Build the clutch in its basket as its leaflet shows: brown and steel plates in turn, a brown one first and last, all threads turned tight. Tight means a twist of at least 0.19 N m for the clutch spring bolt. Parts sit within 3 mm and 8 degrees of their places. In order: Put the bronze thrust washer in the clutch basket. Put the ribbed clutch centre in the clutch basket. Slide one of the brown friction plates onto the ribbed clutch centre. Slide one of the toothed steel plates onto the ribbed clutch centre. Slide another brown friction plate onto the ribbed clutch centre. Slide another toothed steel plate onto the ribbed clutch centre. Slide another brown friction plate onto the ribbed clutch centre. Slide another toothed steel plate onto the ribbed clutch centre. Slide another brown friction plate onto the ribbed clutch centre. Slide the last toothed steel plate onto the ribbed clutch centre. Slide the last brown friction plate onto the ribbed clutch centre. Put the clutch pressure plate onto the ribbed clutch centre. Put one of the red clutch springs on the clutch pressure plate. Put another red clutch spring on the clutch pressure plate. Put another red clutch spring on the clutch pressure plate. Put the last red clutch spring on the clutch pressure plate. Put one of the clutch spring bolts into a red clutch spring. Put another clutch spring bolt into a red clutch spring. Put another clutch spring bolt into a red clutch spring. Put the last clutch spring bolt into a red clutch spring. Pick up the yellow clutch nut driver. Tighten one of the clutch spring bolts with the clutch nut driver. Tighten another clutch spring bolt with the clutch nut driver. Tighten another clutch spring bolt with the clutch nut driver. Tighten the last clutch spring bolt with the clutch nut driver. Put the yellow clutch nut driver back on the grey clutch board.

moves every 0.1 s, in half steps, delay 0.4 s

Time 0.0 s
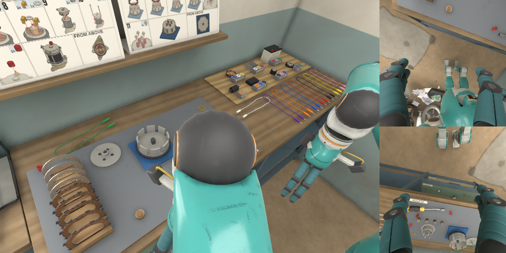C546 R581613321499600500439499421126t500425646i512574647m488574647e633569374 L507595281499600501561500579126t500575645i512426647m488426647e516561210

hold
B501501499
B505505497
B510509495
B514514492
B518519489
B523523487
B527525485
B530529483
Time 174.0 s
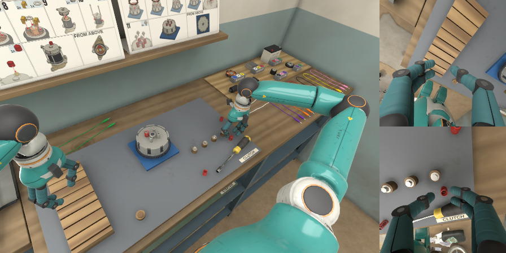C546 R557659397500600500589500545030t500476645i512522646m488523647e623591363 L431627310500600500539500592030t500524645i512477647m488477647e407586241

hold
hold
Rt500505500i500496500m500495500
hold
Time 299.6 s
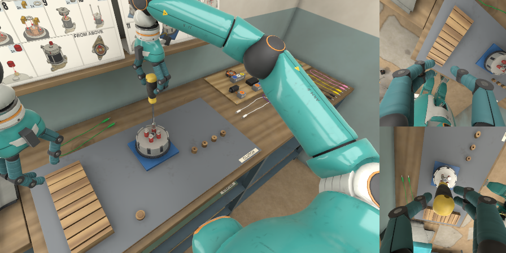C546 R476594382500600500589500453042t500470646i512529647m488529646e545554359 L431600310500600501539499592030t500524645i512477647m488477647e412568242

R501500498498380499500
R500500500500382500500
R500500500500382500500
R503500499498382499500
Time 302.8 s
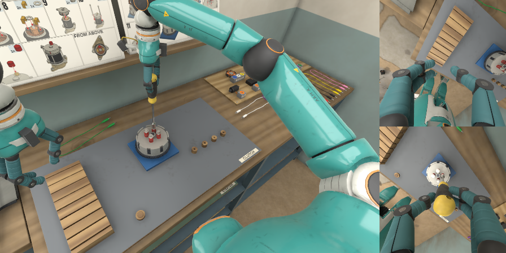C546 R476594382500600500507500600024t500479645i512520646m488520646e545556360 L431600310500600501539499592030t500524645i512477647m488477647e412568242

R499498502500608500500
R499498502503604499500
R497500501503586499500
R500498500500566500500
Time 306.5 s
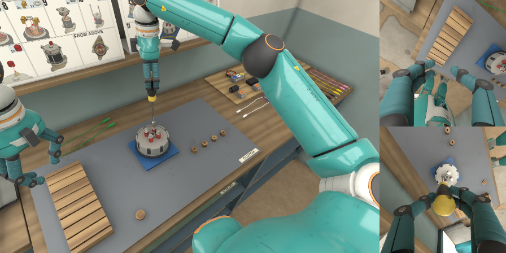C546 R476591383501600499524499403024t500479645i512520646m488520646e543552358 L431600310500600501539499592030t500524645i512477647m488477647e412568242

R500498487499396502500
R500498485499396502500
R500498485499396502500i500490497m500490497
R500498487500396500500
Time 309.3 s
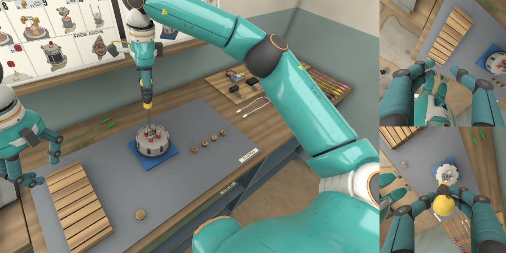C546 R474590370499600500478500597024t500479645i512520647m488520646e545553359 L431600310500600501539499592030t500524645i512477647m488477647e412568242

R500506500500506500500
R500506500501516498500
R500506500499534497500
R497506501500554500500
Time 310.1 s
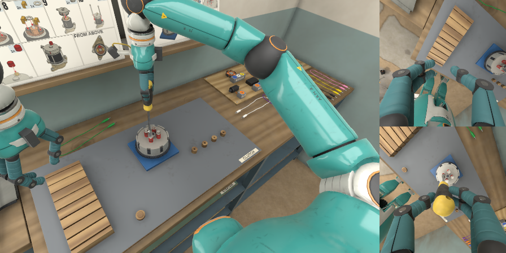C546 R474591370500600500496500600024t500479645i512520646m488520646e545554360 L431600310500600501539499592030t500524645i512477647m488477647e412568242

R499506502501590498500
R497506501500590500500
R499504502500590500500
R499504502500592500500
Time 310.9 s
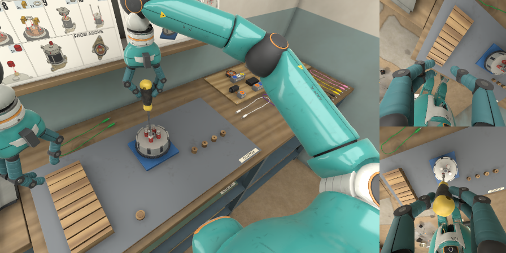C546 R474592370500600500594500533024t500479645i512519646m488520646e545552359 L431600310500600501539499592030t500524645i512477647m488477647e412568242

R502504501502590501500
R500504500500590500500
R499504502500588500500
R501504503500590500500
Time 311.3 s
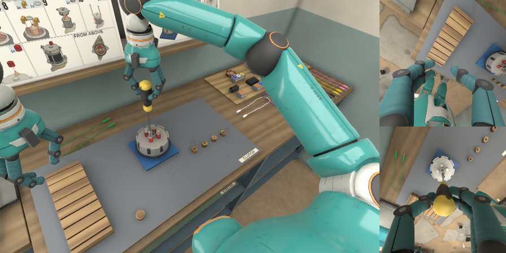C546 R473592371500600500595500467024t500479645i512520646m488520646e545552359 L431600310500600501539499592030t500524645i512477647m488477647e412568242

R502504501500588500500
R502504501500590500500
R502504501500590500500
R502502501500590500500
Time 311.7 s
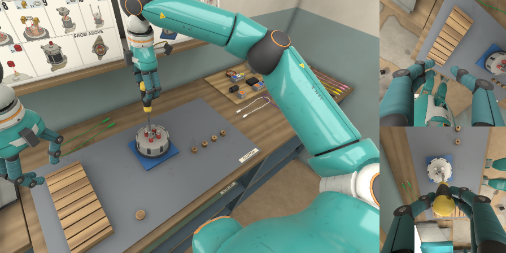C546 R474593371500600500554500416024t500479645i512520646m488520646e546551358 L431600310500600501539499592030t500524645i512477647m488477647e412568242

R502504501501588498500
R500504500501588498500
R500504500500588500500
R502506501500590500500
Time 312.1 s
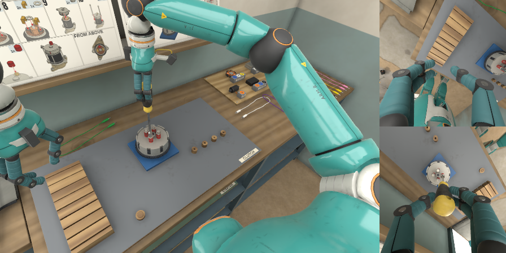C546 R474593371500600500490500401024t500479645i512520646m488520646e546549358 L431600310500600501539499592030t500524645i512477647m488477647e412568242

R503506499500590500500
R501504498500584500500
R500504500500568500500
R500504500500548500500
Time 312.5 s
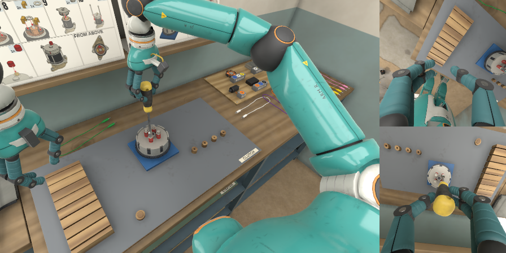C546 R474593371500600500430500428024t500479645i512520646m488520646e547548358 L431600310500600501539499592030t500524645i512477647m488477647e412568242

R500504500500524500500
hold
hold
R500500500500500500500
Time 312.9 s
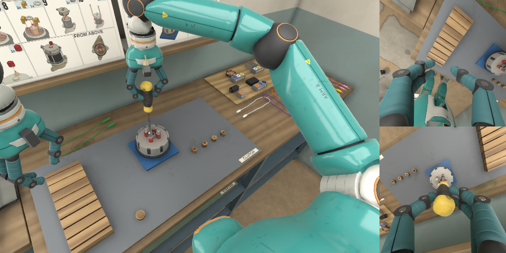C546 R475593371500600500403500477024t500479645i512520646m488520646e547546357 L431600310500600501539499592030t500524645i512477647m488477647e412568242

hold
hold
hold
R500500500
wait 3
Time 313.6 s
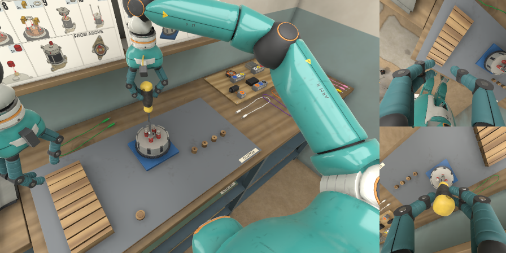C546 R475593370500600500401500483024t500479645i512520647m488520646e548546357 L431600310500600501539499592030t500524645i512477647m488477647e412568242

R499502502500494500500t500511496i500492498m500491497
R499506502500484500500t500505499i500497499m500496499
R499506502500464500500t500499500i500501500m500501500
R499506502500442500500t500498500i500502500m500502500
R499506502500414500500t500497500i500503500m500503500
R499502502500394500500t500496500i500504500m500504500
R499498502500384500500t500494500i500507500m500507500
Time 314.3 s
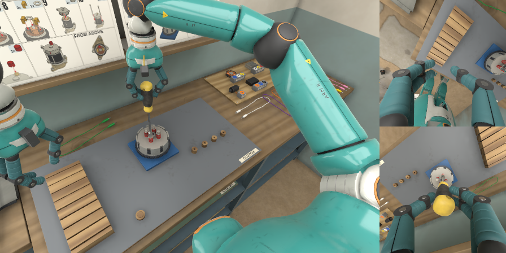C546 R475593371500600500403500478025t500478645i512520647m488520646e548546357 L431600310500600501539499592030t500524645i512477647m488477647e412568242

R499500502500382500500
R499500502498382499500
R497500501500382500500
R498502499500382500500
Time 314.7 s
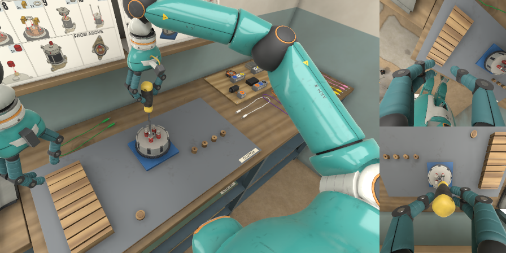C546 R474594371499600500432500427031t500475646i512523647m488523646e548548358 L431600310500600501539499592030t500524645i512477647m488477647e412568242

R498500499500382500500
R500500500500382500500
R500500500500382500500
R500500500498382499500
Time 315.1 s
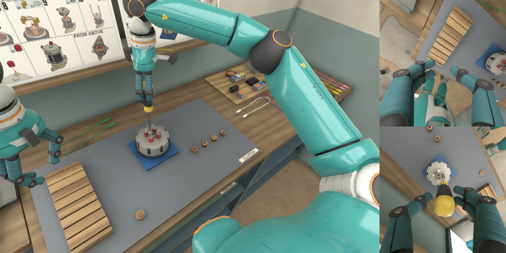C546 R474594372499600500513500401042t500470646i512529647m488529646e547551359 L431600310500600501539499592030t500524645i512477647m488477647e412568242

R499500497498380499500
R499500497500382500500
R501500498500382500500
R501500498500382500500
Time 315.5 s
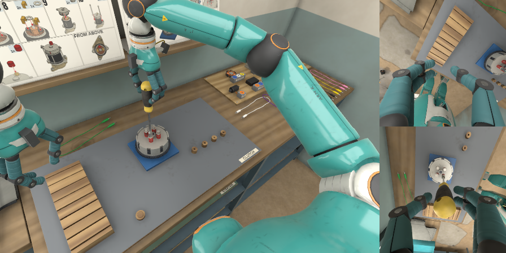C546 R474594371499600500585501447042t500470646i512529647m488529646e546553360 L431600310500600501539499592030t500524645i512477647m488477647e412568242

R501500498498382499500
R501500498498382499500
R500500500499382502500
R502500501499382502500
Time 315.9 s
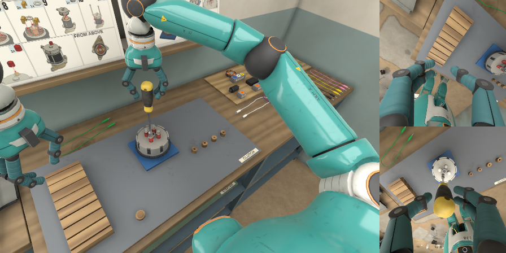C546 R474594371500600500595500533042t500470646i512529647m488529646e546555360 L431600310500600501539499592030t500524645i512477647m488477647e412568242

R503500499498382499500e503494499
R503500499498380499500e503484497
R502498501500382500500
R501500503500382500500
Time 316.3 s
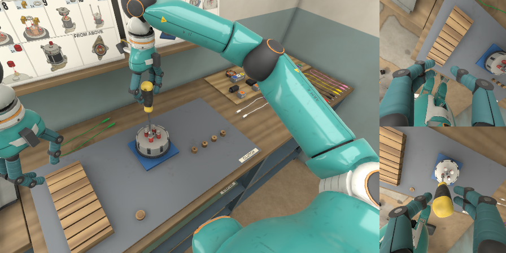C546 R474594371500600500535500594042t500470646i512529647m488529646e545557361 L431600310500600501539499592030t500524645i512477647m488477647e412568242

R501500503498386499500
R502500501498408499500
R500500500500438500500
R500500500500466500500
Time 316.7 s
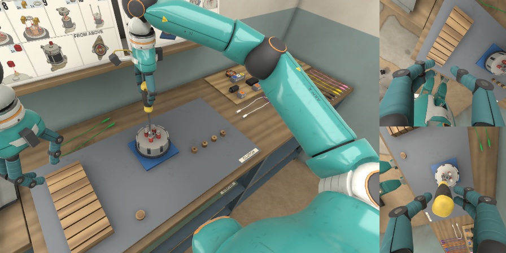C546 R475594371500600500450500586042t500470646i512529647m488529646e546555361 L431600310500600501539499592030t500524645i512477647m488477647e412568242

hold
hold
Rt500505500i500495500m500496500
R502500501499502502500m500495500
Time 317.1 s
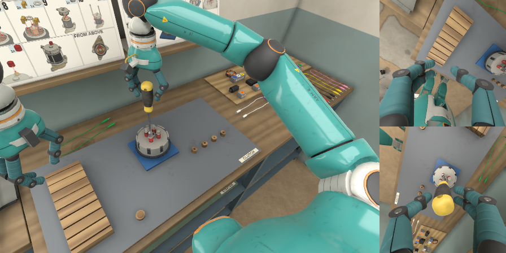C546 R475594371500600500407500536042t500470646i512529647m488529646e546557361 L431600310500600501539499592030t500524645i512477647m488477647e412568242

R502500501499504502500t500506500i500495500
R502500501500506500500t500505500i500495500m500495500
R498500499500516500500t500505500i500495500m500496500
R499500497500534500500t500506500i500495500m500495500
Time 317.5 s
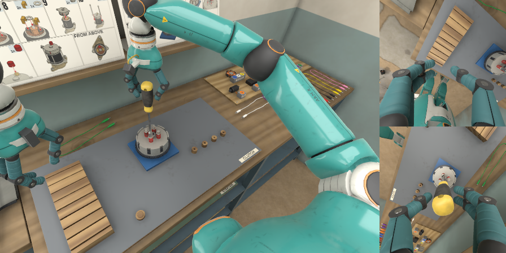C546 R475594371500600500405500531040t500471646i512528647m488529646e546557361 L431600310500600501539499592030t500524645i512477647m488477647e412568242

R499500497500568500500t500500499i500500499m500496500
R500500500500598500500i500500499m500499500
R500502500500610500500t500506498i500494498m500498499
R498500499503610499500t500512497i500491498m500494498e502486495
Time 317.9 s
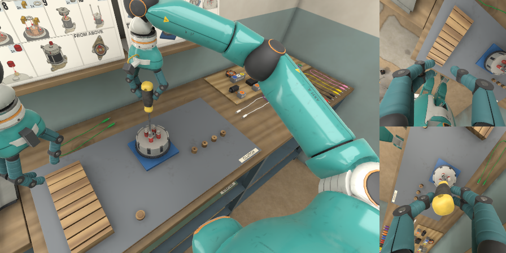C546 R475594371500600500407500537028t500477646i512523647m488523646e546557361 L431600310500600501539499592030t500524645i512477647m488477647e412568242

R498500499503612499500t500515495i500489497m500492497
R498500499500612500500t500513496i500488497
R497500501500612500500i500487496
R497498501502612501500t500511496
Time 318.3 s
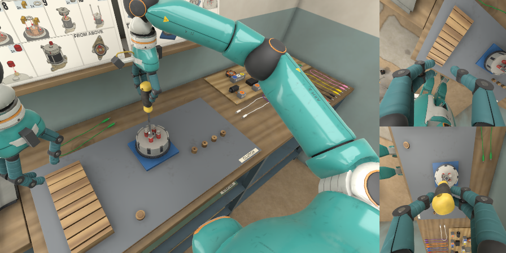C546 R475594371500600499448500585027t500478645i512523646m488520646e546556361 L431600310500600501539499592030t500524645i512477647m488477647e412568242

R497498501502614501500
R499498502500612500500
R499498502500612500500
R499498502502614501500
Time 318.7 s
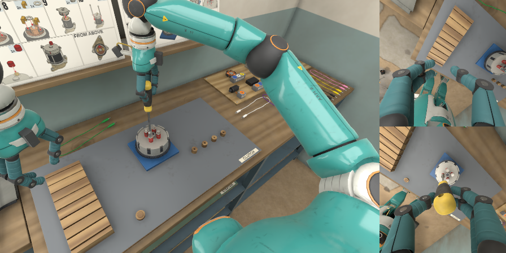C546 R475594371500600500527500596023t500480645i512523647m488519646e546554360 L431600310500600501539499592030t500524645i512477647m488477647e412568242

R501498503503612499500
R502498501501612498500e501484492
R500498500500612500500
R501498503502612501500
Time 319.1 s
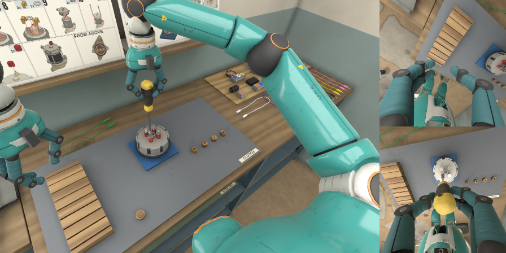C546 R474594371500600500590500544023t500480645i512523647m488519646e546552360 L431600310500600501539499592030t500524645i512477647m488477647e412568242

R501500503502612501500
R502500501500612500500
R503500499500612500500
R502498501501612498500
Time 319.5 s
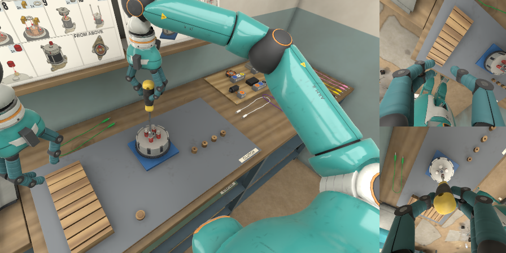C546 R474593371500600500593500462023t500480645i512523647m488519645e547550358 L431600310500600501539499592030t500524645i512477647m488477647e412567242

R502498501501612498500
R503498499502612501500
R503498499502612501500
R501498498500612500500e500482491
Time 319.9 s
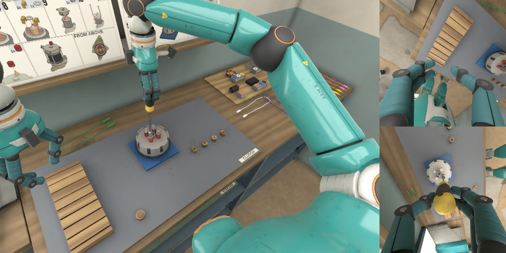C546 R475594372500600500534500406023t500480645i512523647m488518645e547548358 L431600310500600501539499592030t500524645i512477647m488477647e412568242

R500498500501612498500
R501498498503608499500
R501498498502588501500
R503498499500562500500
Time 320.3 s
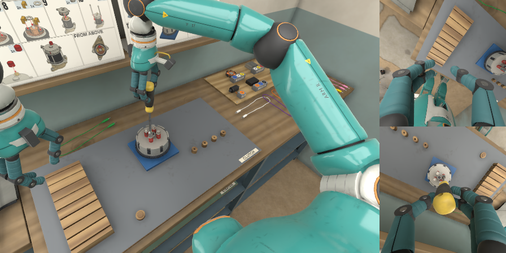C546 R475593371500600500453500412023t500480645i512523647m488518645e548546357 L431600310500600501539499592030t500524645i512477647m488477647e412568242

R502498501500532500500
hold
hold
hold
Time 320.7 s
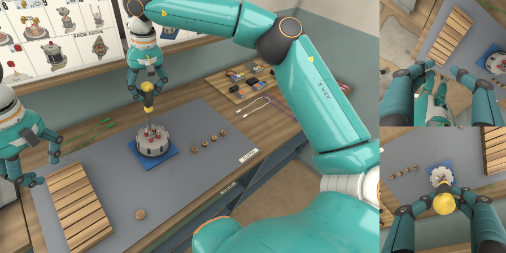C546 R475593371500600500405500469023t500480645i512523647m488518645e548542355 L431600310500600501539499592030t500524645i512477647m488477647e412568242

hold
hold
hold
hold
R502498501500494500500t500506498i500493498m500497499
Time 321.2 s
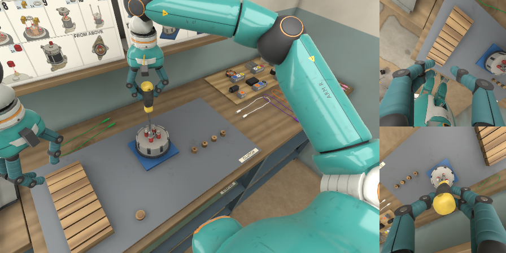C546 R475593371500600500401500483023t500480645i512523647m488518645e548542355 L431600310500600501539499592030t500524645i512477647m488477647e412568242

R502498501500484500500t500499500i500499500m500499500
R500498500500466500500t500499500i500502500m500502500
R500500500500444500500t500498500i500503500m500503500
R499500502500414500500t500497500i500504500m500504500
R499500502500394500500t500493500i500506500m500508501
R499500502500386500500t500493500i500504500
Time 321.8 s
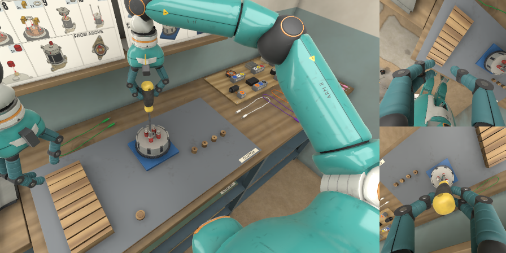C546 R475593371500600500403500477025t500479645i512523647m488519645e548542355 L431600310500600501539499592030t500524645i512477647m488477647e412568242

R498500499498382499500i500502500
R498500499498384499500m500503500
R497500501500382500500
R498502499500382500500
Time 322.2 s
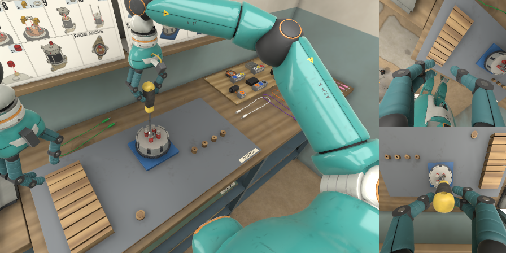C546 R475593372500600500432500427033t500475646i512527647m488523646e548544357 L431600310500600501539499592030t500524645i512477647m488477647e412568242

R498500499500382500500
R498500499500382500500e497504501
R499500497500382500500
R499500497500382500500
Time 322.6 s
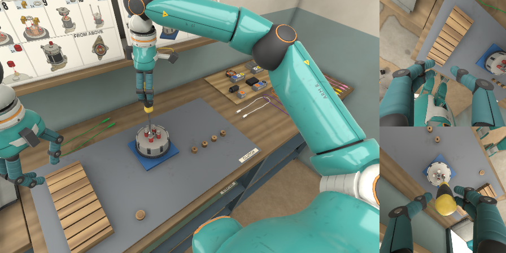C546 R475593372500600500513500401042t500470646i512530647m488528646e547547358 L431600310500600501539499592030t500524645i512477647m488477647e412568242

R499500497498384499500
R499500497498384499500
R501500498498382499500
R501500498499382502500
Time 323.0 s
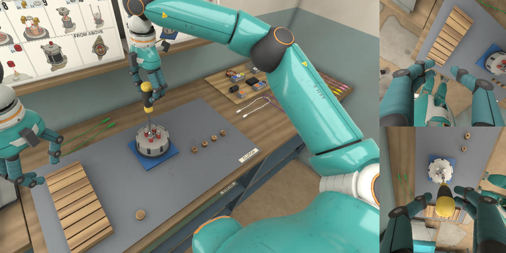C546 R474593371500600500584500446042t500470646i512530647m488529646e547549358 L431600310500600501539499592030t500524645i512477647m488477647e412568242

R501500498499384502500
R503500499500382500500
R501500498498384499500
R500500500498382499500
